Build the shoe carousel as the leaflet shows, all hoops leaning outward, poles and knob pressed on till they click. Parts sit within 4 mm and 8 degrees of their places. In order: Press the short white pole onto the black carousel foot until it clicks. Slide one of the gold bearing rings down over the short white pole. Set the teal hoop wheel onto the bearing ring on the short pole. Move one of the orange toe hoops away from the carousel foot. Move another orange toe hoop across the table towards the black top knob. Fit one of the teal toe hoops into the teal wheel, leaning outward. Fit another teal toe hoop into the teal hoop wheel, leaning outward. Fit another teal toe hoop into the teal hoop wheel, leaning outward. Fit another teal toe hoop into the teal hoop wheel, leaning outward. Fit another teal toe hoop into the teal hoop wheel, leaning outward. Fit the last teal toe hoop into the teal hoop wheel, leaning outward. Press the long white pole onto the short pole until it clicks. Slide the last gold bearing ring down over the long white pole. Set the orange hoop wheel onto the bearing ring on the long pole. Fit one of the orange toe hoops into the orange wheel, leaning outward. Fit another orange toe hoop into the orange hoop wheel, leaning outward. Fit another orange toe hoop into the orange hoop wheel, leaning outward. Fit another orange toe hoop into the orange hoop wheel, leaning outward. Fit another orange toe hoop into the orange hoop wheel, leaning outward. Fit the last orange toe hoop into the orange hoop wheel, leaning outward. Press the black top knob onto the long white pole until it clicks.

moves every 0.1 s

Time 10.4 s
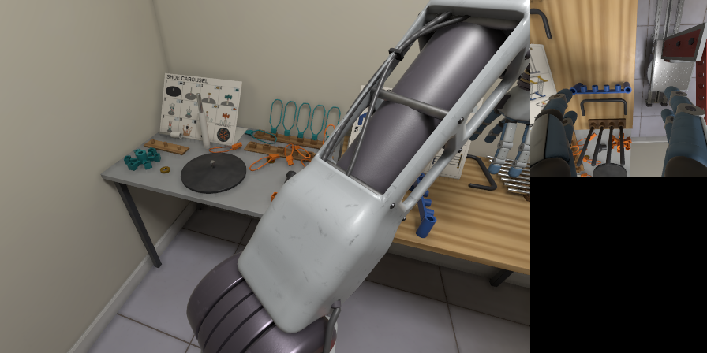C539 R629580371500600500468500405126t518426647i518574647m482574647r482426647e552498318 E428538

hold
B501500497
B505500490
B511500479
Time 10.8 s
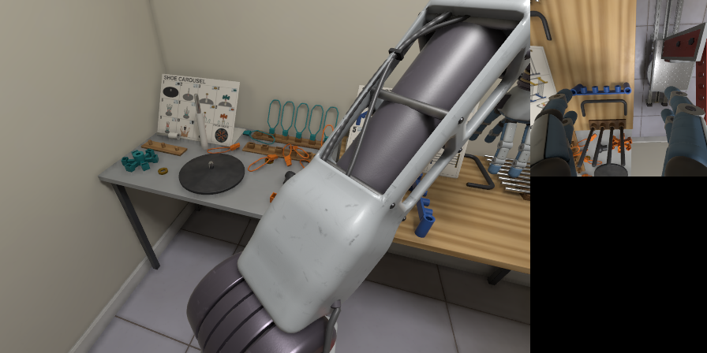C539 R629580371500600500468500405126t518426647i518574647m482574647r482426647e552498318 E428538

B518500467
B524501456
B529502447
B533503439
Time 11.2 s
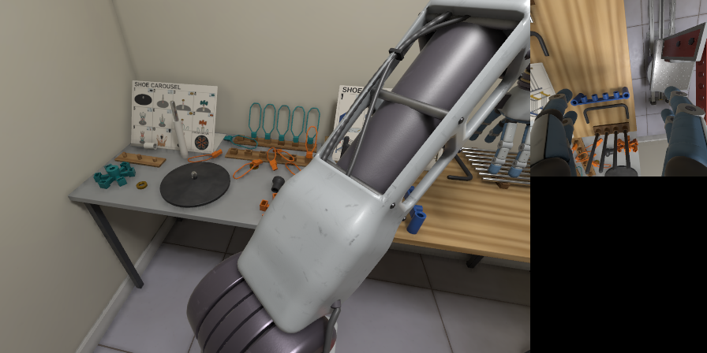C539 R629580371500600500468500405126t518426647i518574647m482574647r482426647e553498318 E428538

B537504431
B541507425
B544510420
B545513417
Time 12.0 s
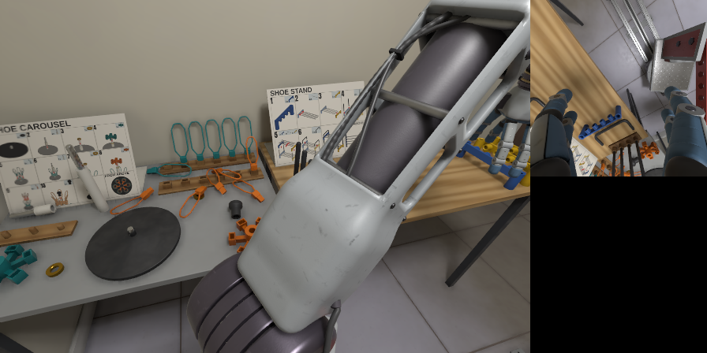C539 R629580371500600500468500405126t518426647i518574647m482574647r482426647e553498319 E428538

B536523424
B530523429
B526521437
B522519445
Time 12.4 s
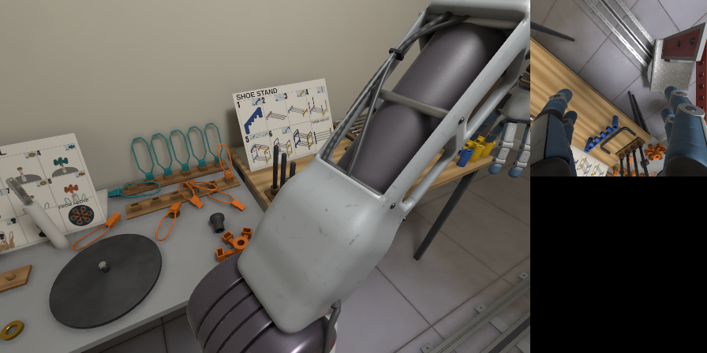C539 R629580371500600500468500405126t518426647i518574647m482574647r482426647e553498318 E428538

B517517454
B513514464
B509509475
B504505487
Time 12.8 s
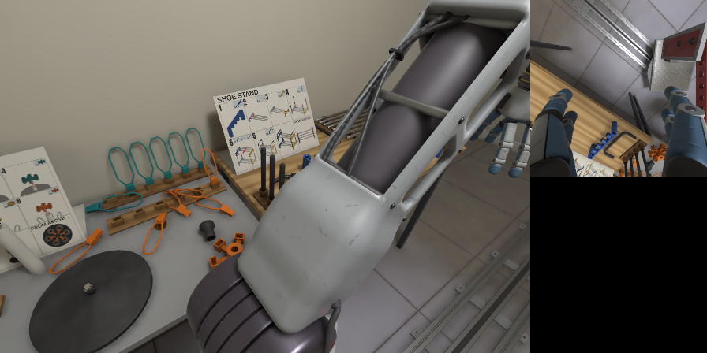C539 R629580371500600500468500405126t518426647i518574647m482574647r482426647e552498318 E428538

hold
hold
hold
hold
E502500
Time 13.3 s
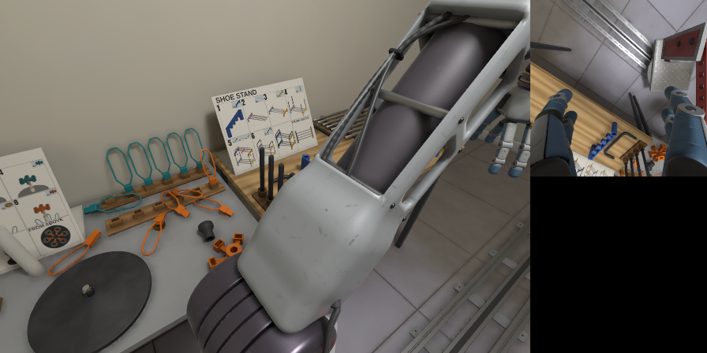C539 R629580371500600500468500405126t518426647i518574647m482574647r482426647e552498318 E428538

E517502
E546505
E581509
E614512
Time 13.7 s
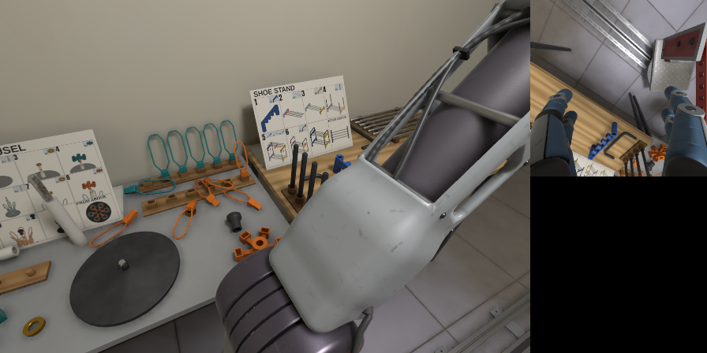C540 R654580342500600500450500413126t518426647i518574647m482574647r482426647e569498305 E440540

E634515
E640515
E628514
E602511
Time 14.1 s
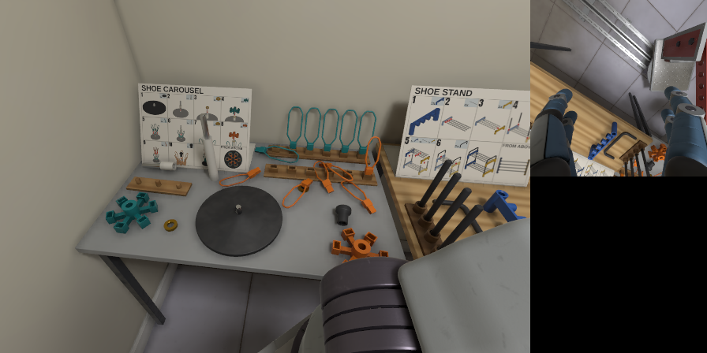C543 R692579242500600500412500452126t518426647i518574647m482574647r482426647e600496255 E471543

E566507
hold
hold
hold
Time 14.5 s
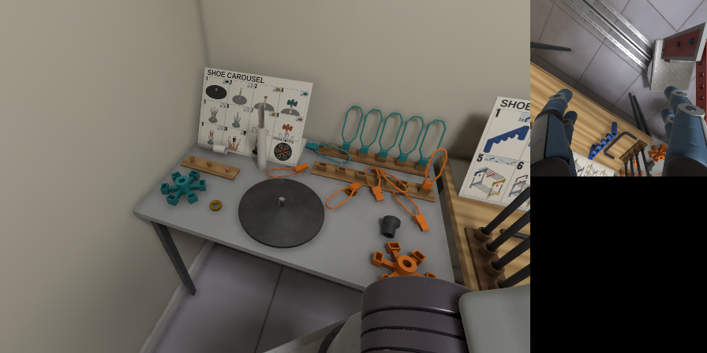C544 R691578209500600500405500468126t518426647i518574647m482574647r482426647e603496237 E481544

hold
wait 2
R493501514500495501500t500501500i500499500m500499500r500501500
R485501530499490503500t500505500i500495500m500495500r500505500
R478501544499486504500t500508500i500492500m500492500r500508500
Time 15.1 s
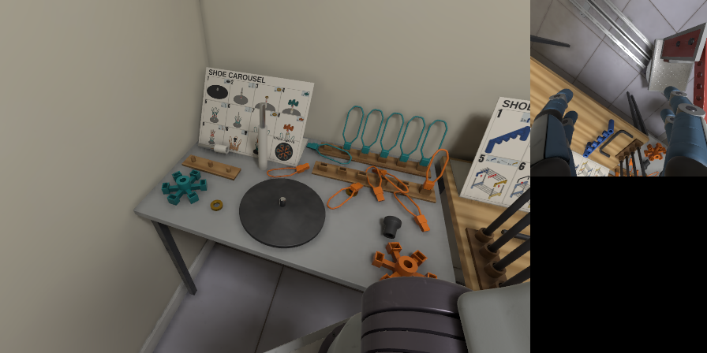C545 R688578214498600499408498462126t518428647i518571647m482571647r482428647e601494240 E481544

R474502548499484505500t500510500i500491500m500491500r500509500
R472502552499482505500t500510500i500490500m500490500r500510500
R472502553499482505500t500508500i500490500m500490500r500510500
R471502552499482504500t500506500i500489500m500489500r500511500
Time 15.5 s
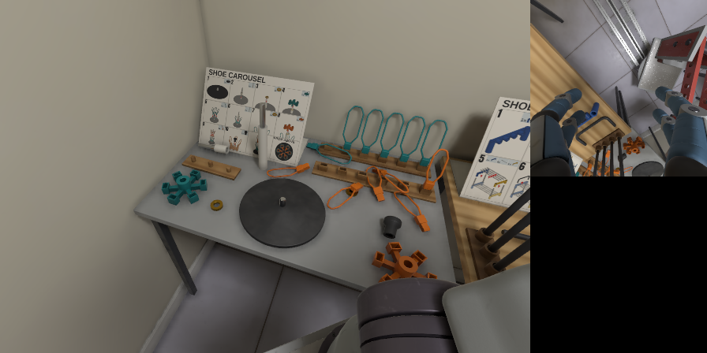C545 R679579231493600497418492444104t518440647i518560647m482560647r482440647e593486250 E481544

R470503551499481504500t500505500i500489500m500489500r500511500
R470503551499481504500t500506500i500489500m500489500r500511500
R470503551499481504500t500507500i500489500m500489500r500511500
R469503550499481504500t500508500i500489500m500489500r500511500
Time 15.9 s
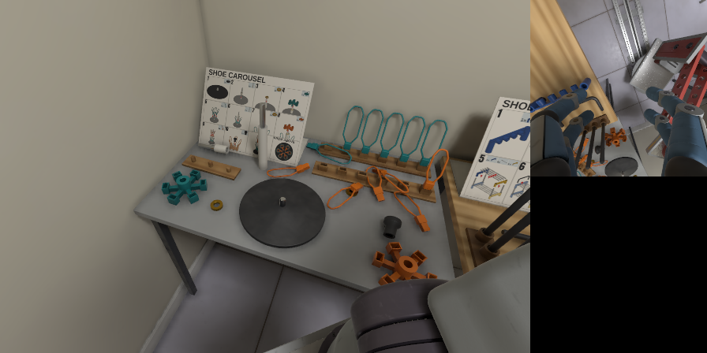C545 R667580252489599492436487424083t518448647i518547647m482547647r482453647e585481259 E481544

R467504550499480504500t500508500i500489500m500489500r500511500
R467504549500480504500t500508500i500489500m500489500r500511500
R466504547500480503500t500508500i500489500m500489500r500511500
R466505545499480503500t500508500i500495500m500495500r500505500
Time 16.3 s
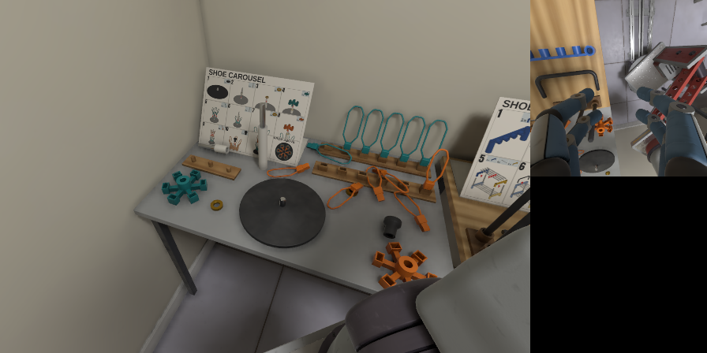C544 R652582275487598487464483408057t518459647i518532647m482532647r482468647e577477267 E481544

R465505544499480503500t500509500i500495500m500495500r500505500
R465505543499481503500t500510499
R465505541499481503500t500505499i500490498m500490498r500510498
R464506540499480503500t500521494i500469488m500469488r500531488
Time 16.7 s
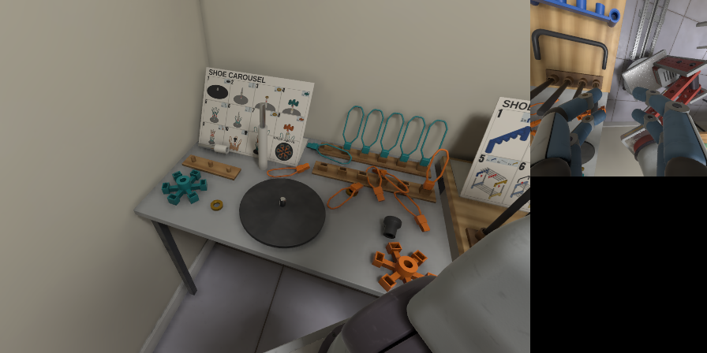C545 R638584293488597481491480402040t518470646i518526647m482526647r482474647e570475274 E481544

R464507538499480503500t500502500i500501500m500501500r500499500
R463507536499480503500t500498502
R464507535499480503500t500493503
R463507534499480503500
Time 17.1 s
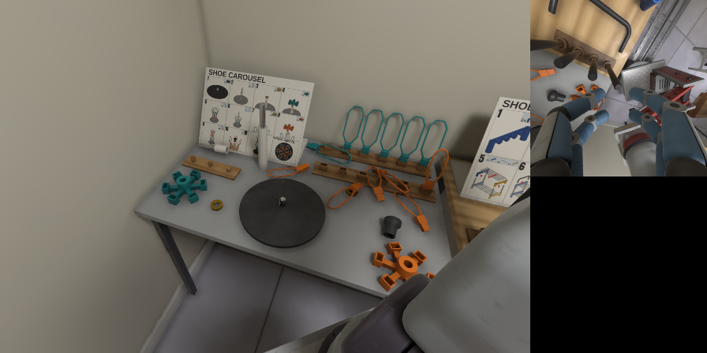C544 R623587308491597476520478405035t518473647i518525646m482525646r482475646e563474279 E481544

R463508533499480503500
R462508531498480503500
R462508529498481502500
R462508529499481502500
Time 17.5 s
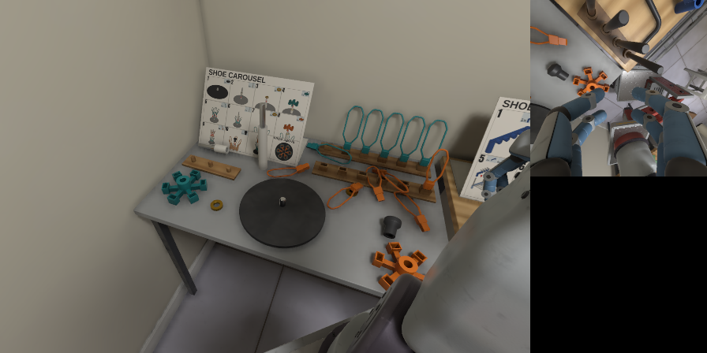C545 R608590321495595470547476415037t518473647i518527647m482527647r482473647e558474284 E481544

R462508528499480502500
R461509527498480503500
R461509526498480502500
R461510525498480502500
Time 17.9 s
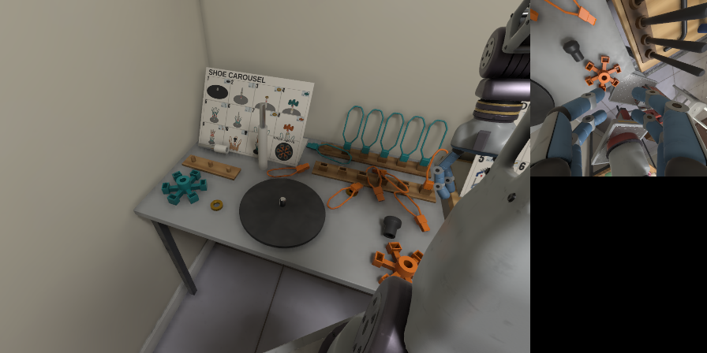C545 R592593332501595467569476432037t518473647i518527647m482527647r482473647e553474290 E481544

R461510524498480502500
R460510524498481502500
R459510523499481502500
R459510523499480502500
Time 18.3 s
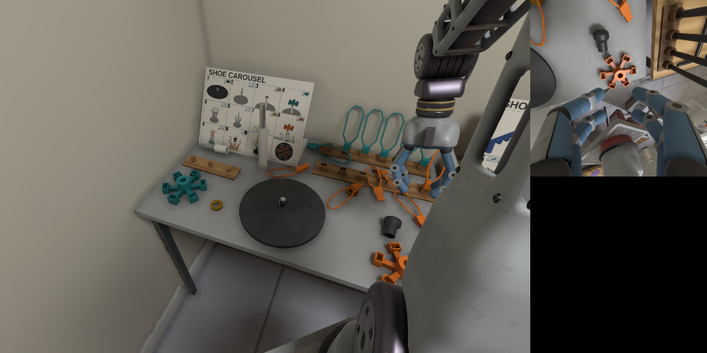C545 R576597342509594466586475455037t518473647i518527647m482527647r482473647e547475297 E481544

R459511523499480502500
R458511523498480501500
R457512522498480501500
R457512522499480501500
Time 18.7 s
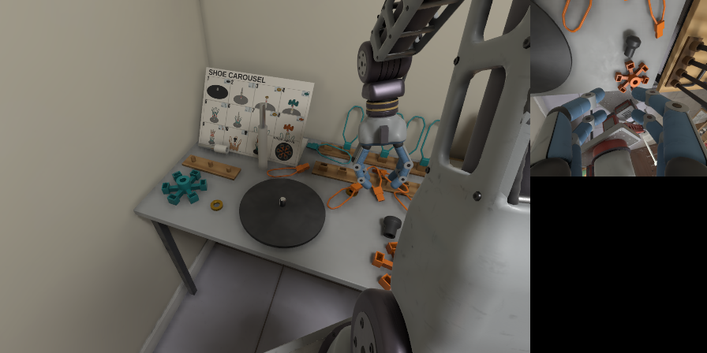C545 R559602352518593467595476482037t518473647i518527647m482527647r482473647e539478304 E481544

R456512523500480502500
R454513523500480502500
R453514523499480501500
R453514524500480501500
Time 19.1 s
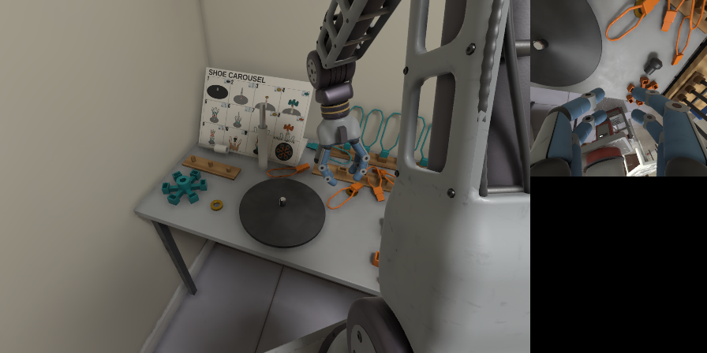C544 R541607361525593472597477510037t518473647i518527647m482527647r482473647e530482312 E481544

R452514524500480501500
R450514525501480502500
R449515526502481502500
R450515527502481502500
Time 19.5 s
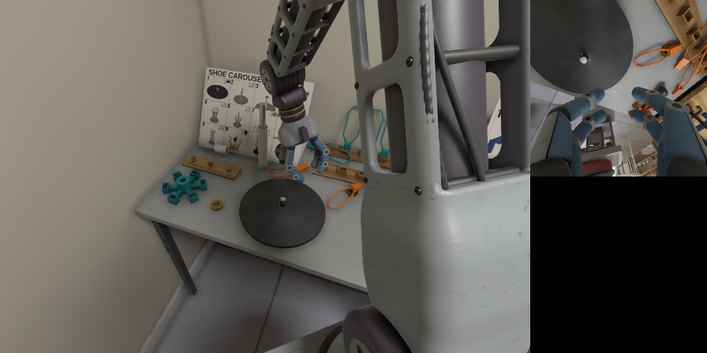C544 R521613372530593481590478537037t518473647i518527647m482527647r482473647e518487319 E481544

R451516528502482501500
R451516528503482502500
R451516529503482502500
R452516530504483502500
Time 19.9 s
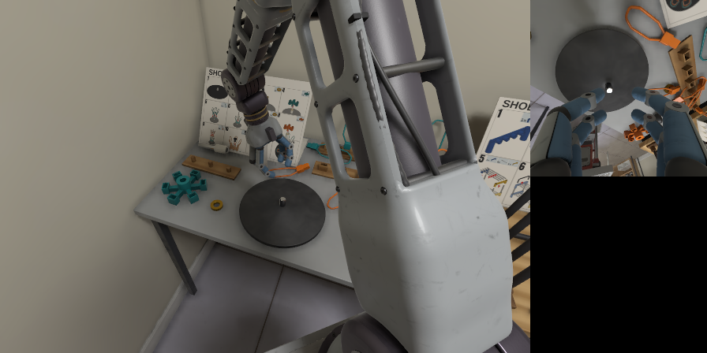C544 R501620384532594492578478558037t518473647i518527647m482527647r482473647e506495325 E481544

R453516532504484502500
R454515533504485503500
R455516535505485503500
R457516536506485503500
